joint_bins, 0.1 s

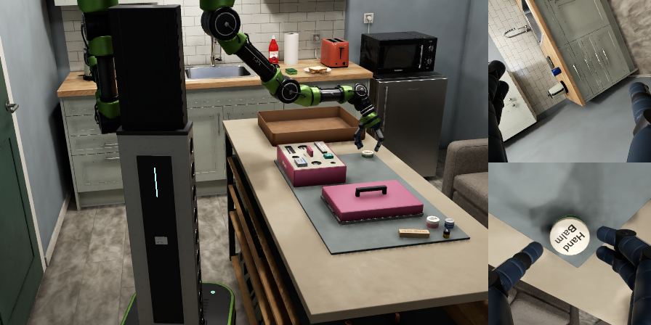R joints 65 38 49 -37 -68 -113, 294 -824 54, -1 0 -100, 55 83 -1, 57, tips 0 -37 145, 12 36 147, -12 36 147. L joints 26 -3 142 0 -109 -48, 500 350 307, 89 -10 -45, -36 45 -82, 126, tips 0 75 145, 12 -74 147, -12 -74 147. Torso joints 747. Base. Camera -1789 -431 827, 92 7 -38, 6 -100 -2

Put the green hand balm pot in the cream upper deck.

129 129 123 129 133 130 115 128 128 128 128 128 128 128 128 128 128 128 128 128 128 128 255 128 128 128 128 128 128 128 128 128 128 128 128 128
